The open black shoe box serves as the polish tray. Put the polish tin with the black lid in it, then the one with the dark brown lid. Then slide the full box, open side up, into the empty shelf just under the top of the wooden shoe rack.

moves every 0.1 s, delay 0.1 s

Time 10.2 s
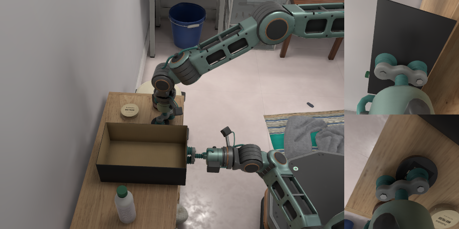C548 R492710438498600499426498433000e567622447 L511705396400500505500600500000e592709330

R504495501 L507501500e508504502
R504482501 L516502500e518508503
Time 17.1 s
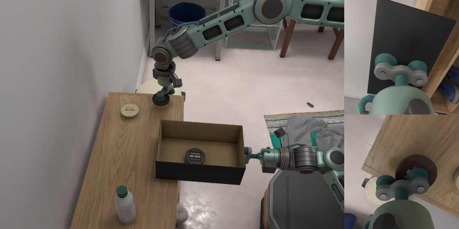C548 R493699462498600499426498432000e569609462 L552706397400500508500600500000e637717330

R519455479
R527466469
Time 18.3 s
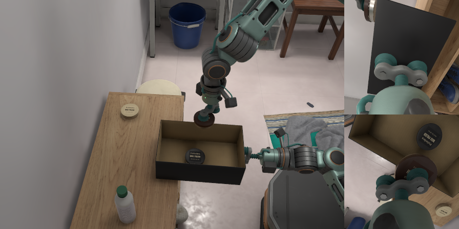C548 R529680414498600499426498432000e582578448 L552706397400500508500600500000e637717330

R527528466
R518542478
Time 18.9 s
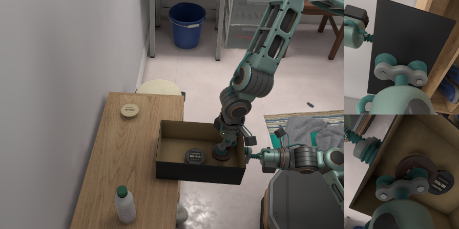C548 R539702401499600499426498432000e574594442 L552706397400500508500600500000e637717330

R501518501502500499530e492522499
R501510501e496513499
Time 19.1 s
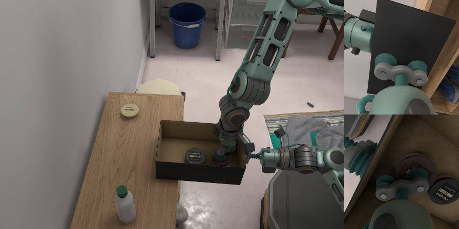C548 R539708402499600499426499432000e572598443 L552706397400500508500600500000e637716330

R501504501501500499500
R501501501
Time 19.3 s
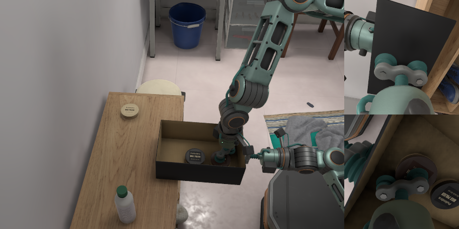C548 R539709402499600499426499432040e572598443 L552706397400500508500600500000e637716330

hold
hold
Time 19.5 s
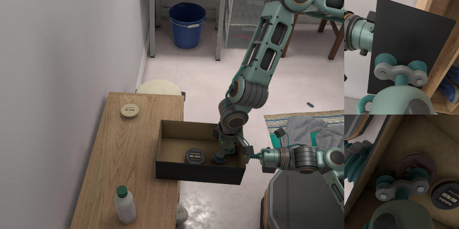C548 R539709402500600499426499432040e572599442 L552706397400500508500600500000e637716330

hold
R501488500
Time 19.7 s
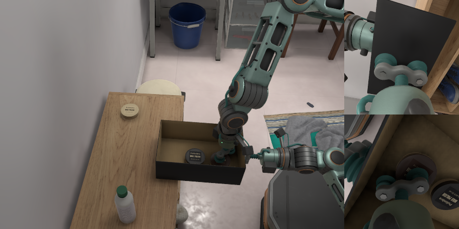C548 R539709402500600500426500432040e572599442 L552706397400500508500600500000e637716330

R501474500
R501458500
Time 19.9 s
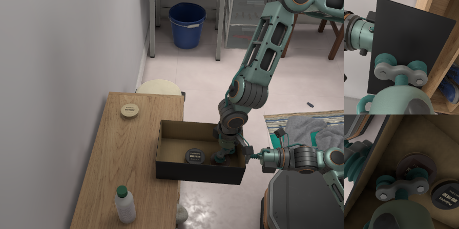C548 R539704402500600500426500432040e573595443 L552706397400500508500600500000e637716330

R500449500 L502500499
R500445500 L509496499
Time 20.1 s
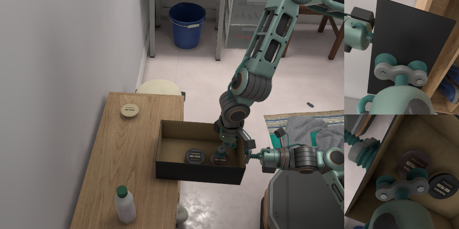C548 R539693402500600500426500432040e576587444 L552706397400500508500600500000e637716330

R501448500 L518491499
R501458500 L532489498e527497501
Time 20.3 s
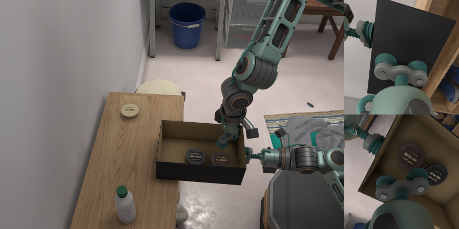C548 R539685402500600500426499432040e580580446 L554705397400501508501600500000e639716330

R501471499 L544491498e542493499
R501486500 L550499497e543491494
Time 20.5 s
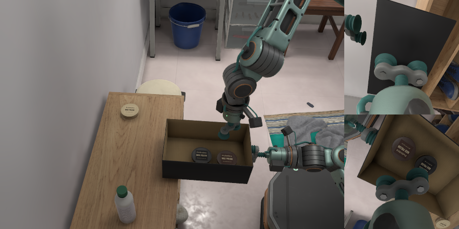C548 R539676402500600500426500432040e583576446 L561702396400501508501600500000e648715329

L549510497e534490491
R501501500 L536529498e520493491
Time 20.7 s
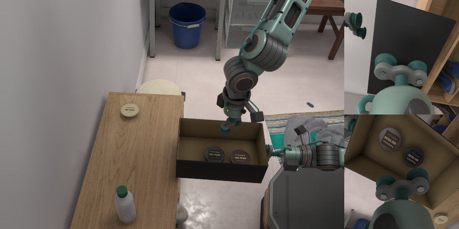C548 R539674402500600500426500432040e583575447 L574703395400501508501600500000e656713327

L520544499e507497495
L506553500e498500501
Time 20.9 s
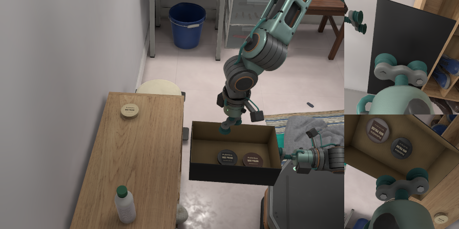C548 R539674402500600500426500432040e583575447 L578709395400501508501600500000e659711326

L499554500e494502507
L496553501e493503511
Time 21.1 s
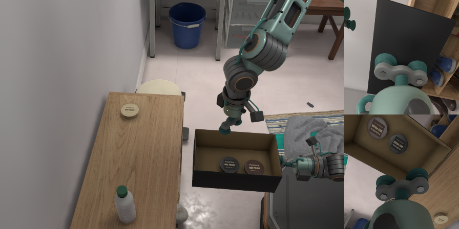C548 R539674402500600500426500432040e583575447 L579723395400500508500600500000e658712326

L496549500e493504513
L497538500e495503512
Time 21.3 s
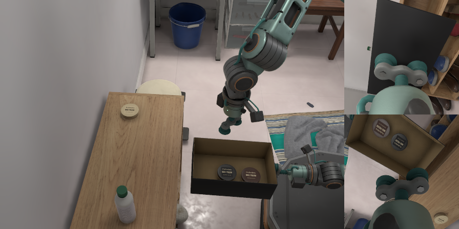C548 R539674402500600500426500432040e583575447 L578731396400500508500600500000e657712329

L499526500
L500513500
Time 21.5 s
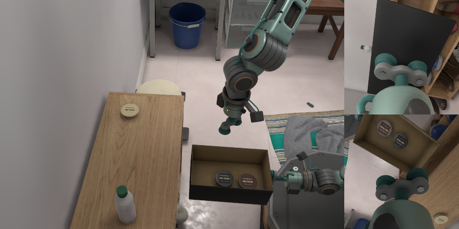C548 R539674402500600500426500432040e583576447 L578738396400500508500600500000e657712331

L500505499
hold
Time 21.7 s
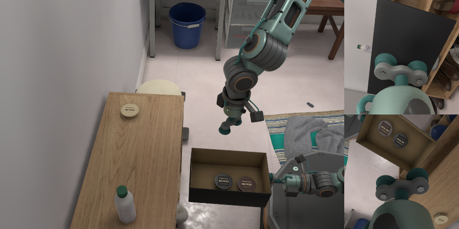C548 R539674402500600500426500432040e583575447 L578740395400501508501600500000e657713331

hold
L493499501
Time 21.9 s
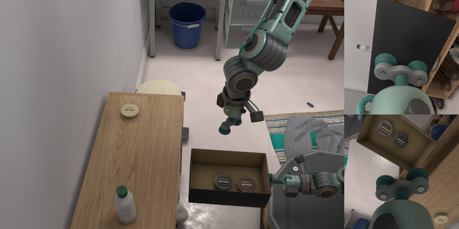C548 R539674402500600500426500432040e583576447 L578740395400501508501600500000e657713331

L484499502500500502500
L473499502
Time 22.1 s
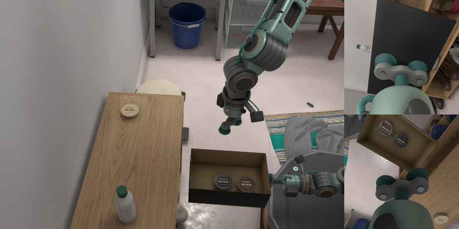C548 R539674402500600500426500432040e583576447 L574740396400500508500600500000e655713332

L465500503
L457499503e472506508
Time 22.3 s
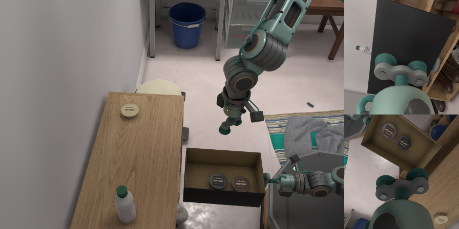C548 R539674402500600500426500432040e583576447 L567740396400500508500600500000e650715333

L454499503e470505510
L453500503e468505511
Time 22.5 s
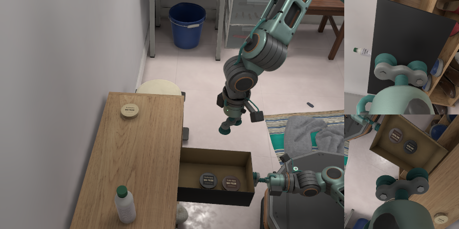C548 R539674402500600500426500432040e583575447 L560740397400500508500600500000e644716334

L452501504e465504512
L452502504
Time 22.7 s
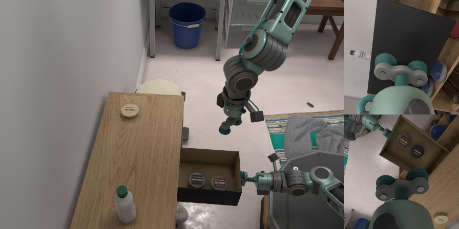C548 R539674402500600500426500432040e583576447 L550740398400500508500600500000e637717336

L452502504e457501511
L453503504e456499512
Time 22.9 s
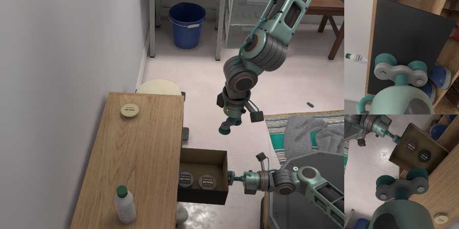C548 R539674402500600500426500432040e583576447 L537741399400500508500600500000e629717339

L452503503e455496513
L453503503e456493515
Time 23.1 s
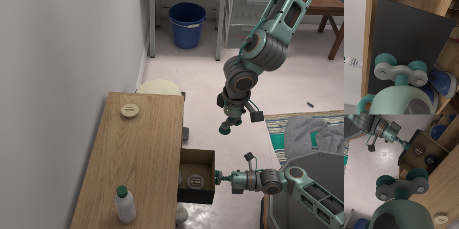C548 R539674402500600500426500432040e583575447 L527742400400500508500600500000e620716341

L453503503
L458503503e461490517
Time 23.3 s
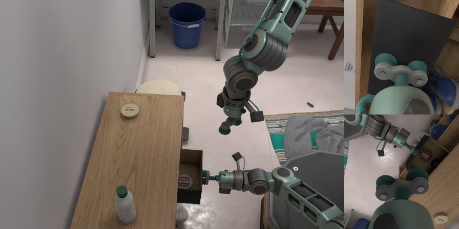C548 R539674402500600500426500432040e583575447 L517743400400500508500600500000e612715344

L463502503e466489517
L472501502
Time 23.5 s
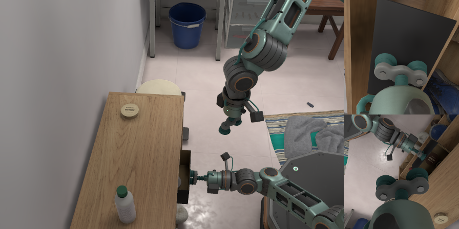C548 R539674402500600500426500432040e583576447 L511744401400500508500600500000e605713347

L481500502
L491500501
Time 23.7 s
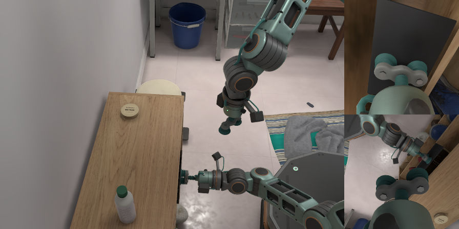C548 R539674402500600500426500432040e583575447 L505744401400500508500600500000e602711349

hold
hold
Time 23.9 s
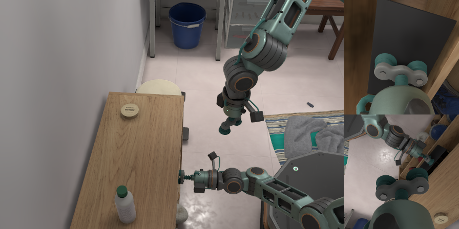C548 R539674402500600500426500432040e583575447 L503744401400500508500600500000e601711349

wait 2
L501499499
L501498499
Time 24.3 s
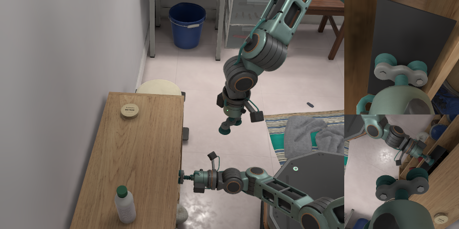C548 R539674402500600500426500432040e583575447 L503744401400500508500600500000e601711349

hold
hold
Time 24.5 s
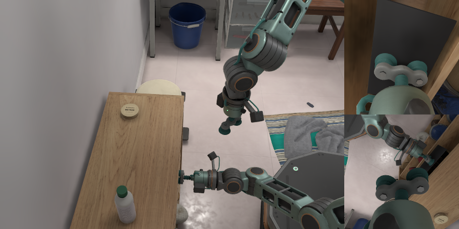C548 R539674402500600500426500432040e583575447 L504744401400500508500600500000e601711349

hold
L501501499
L501503499
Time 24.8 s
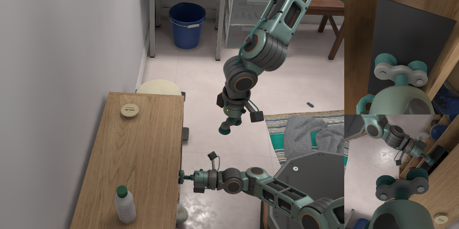C548 R539674402500600500426500432040e583575447 L504744401400500508500600500000e601711349

L501504500
L501505500
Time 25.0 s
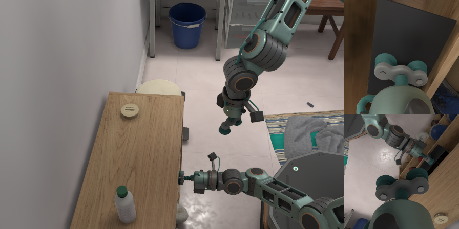C548 R539674402500600500426500432040e583575447 L504745401400500508500600500000e601711350

L501505500e494496507
L501505499e493496506
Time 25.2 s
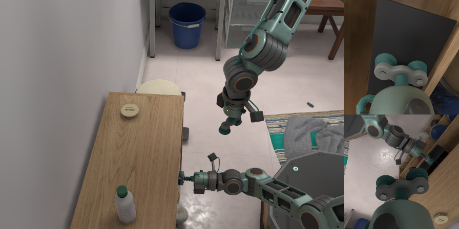C548 R539674402500600500426500432040e583576447 L504747401400500508500600500000e600711351

L501505499e494495508
L501499500e498498504
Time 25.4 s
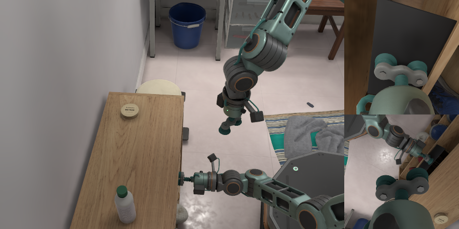C548 R539674402500600500426500432040e583576447 L504747401400499508499600500000e599710351

L501499499e500500502
Le499500502
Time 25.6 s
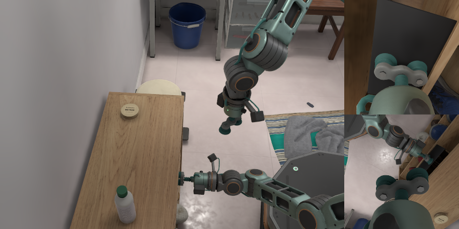C548 R539674402500600500426500432040e583576447 L504747401400500508500600500000e600711351

hold
hold
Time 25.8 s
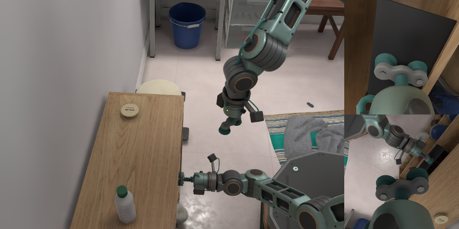C548 R539674402500600500426500432040e584576447 L504747401400500508500600500000e600711350

hold
L501500500500500500530
hold
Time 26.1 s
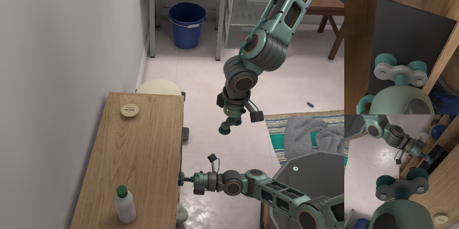C548 R539674402500600500426500432040e584576447 L504747401400501508501600500000e600711350

hold
hold
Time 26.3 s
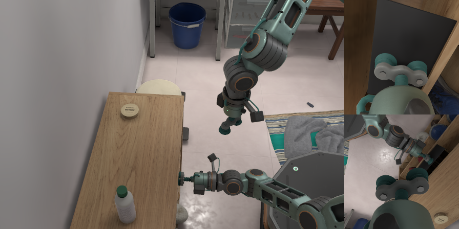C548 R539674402500600500426500432040e584576447 L504747401400501508501600500000e600711350

hold
hold
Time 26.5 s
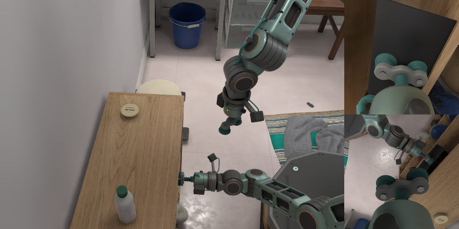C548 R539674402500600500426500432040e584576447 L504747401400501508501600500040e600711350

hold
L501499499
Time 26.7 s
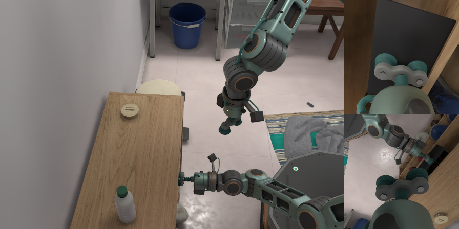C548 R539674402500600500426500432040e584576447 L504747401400500508500600500040e600711350

hold
L502500499
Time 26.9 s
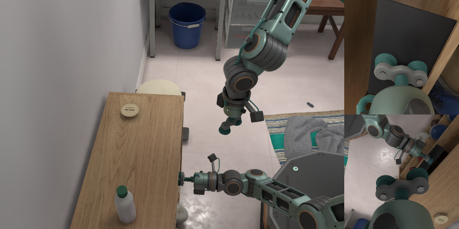C548 R539674402500600500426500432040e584576447 L504747401400500508500600500040e600711350

L503500500
L509500499
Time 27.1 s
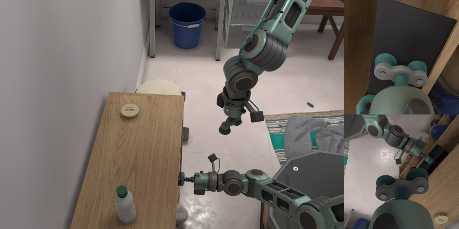C548 R539674402500600500426500432040e584576447 L504747401400500508500600500040e600711350

L516500498
L527498497
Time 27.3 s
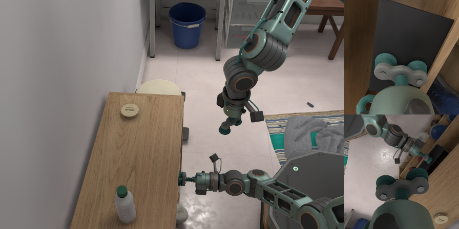C548 R539674402500600500426500432040e584576447 L507747401400500508500600500040e602712348

L537496497
L544496496e526508485
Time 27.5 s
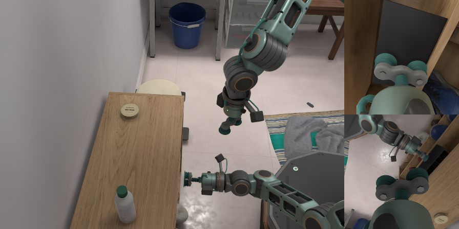C548 R539674402500600500426500432040e584576447 L514746400400501508501600500040e606714344

L545496496e527507487
L537497497e521504491
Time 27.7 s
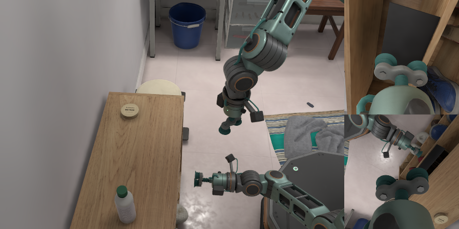C548 R539674402500600500426500432040e583576447 L524745400400501508501600500040e612715341

L526498498e514503495
L515498499
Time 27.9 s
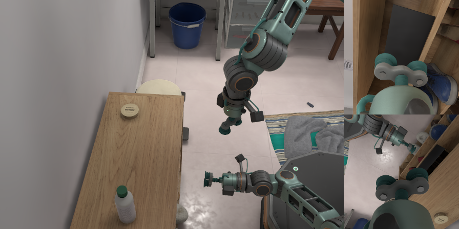C548 R539674402500600500426500432040e583576447 L530745399400501508501600500040e616716339

L506499500500500501500
hold
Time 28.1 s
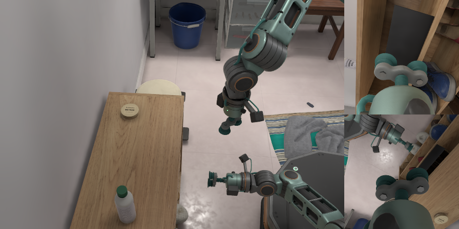C548 R539674402500600500426500432040e583576447 L531744399400500508500600500040e617716338

hold
hold
